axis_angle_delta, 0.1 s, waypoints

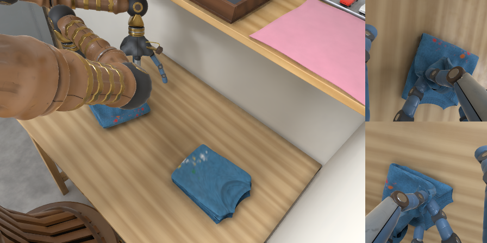R 443 232 922, 1 -17 -99, 54 83 -13, 1, tips 0 -9 179, 115 0 177, 0 12 178, -116 0 177. L 628 169 908, -27 -29 -92, -49 -78 39, 0, tips 0 12 179, 116 0 177, -1 -8 179, -116 0 177. Base. Camera 118 -548 1756, 47 41 -78, 73 -68 8

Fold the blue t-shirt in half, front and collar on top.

right position: -0.2 -1.1 2.3; rotation: 0.53 -0.84 -0.03 0.4; gripper: 0.0; thumb: 0.0 1.0 -0.6; index: 0.0 0.0 0.0; middle: 0.0 -1.3 -0.7; ring: 0.0 0.0 0.0
left position: -0.2 -1.0 1.8; rotation: 0.82 -0.57 0.04 3.1; gripper: 0.0; thumb: 0.0 -1.0 -0.5; index: 0.0 0.0 -0.1; middle: 0.1 1.6 -1.0; ring: 0.0 0.0 0.0
base: 0.0 0.1 0.0
